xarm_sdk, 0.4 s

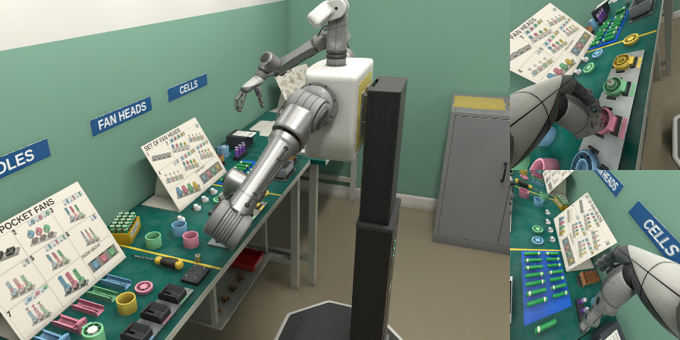R 572 -499 288, 0 0 -100, 71 71 0, 104, tips 9 -10 133, 25 112 135, 6 113 135, -11 113 131. L 392 120 43, 0 -1 -100, -71 70 -1, 12, tips 16 -36 134, 26 -65 135, 7 -64 135, -11 -46 60. Base. Camera -268 1404 863, 37 -84 -40, -92 -39 -4
right.set_servo_cartesian([571.6, -499.0, 287.6, 179.9, -0.2, 135.1])
right.set_gripper_position(850)
right.move_thumb(8.8, -10.0, 133.1)
right.move_index(24.9, 112.3, 134.9)
right.move_middle(6.5, 112.7, 135.3)
right.move_ring(-11.3, 113.1, 131.3)
left.set_servo_cartesian([391.6, 119.9, 42.8, -179.4, -0.3, -134.6])
left.set_gripper_position(98)
left.move_thumb(16.2, -36.1, 134.1)
left.move_index(25.8, -65.0, 135.3)
left.move_middle(6.8, -63.6, 134.8)
left.move_ring(-10.9, -46.3, 60.1)
base.move(0.0, 0.0, 0.0)

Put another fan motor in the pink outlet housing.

right.set_servo_cartesian([571.7, -499.1, 287.6, 180.0, -0.2, 135.1])
right.move_thumb(8.8, -9.9, 133.1)
right.move_index(24.9, 112.2, 134.9)
right.move_middle(6.5, 112.7, 135.4)
right.move_ring(-11.4, 113.0, 131.4)
left.set_servo_cartesian([391.3, 120.2, 41.7, -179.5, -0.3, -134.6])
left.set_gripper_position(115)
left.move_thumb(16.1, -34.9, 134.2)
left.move_index(25.8, -66.0, 135.3)
left.move_middle(6.8, -64.6, 134.9)
left.move_ring(-10.9, -46.1, 60.4)
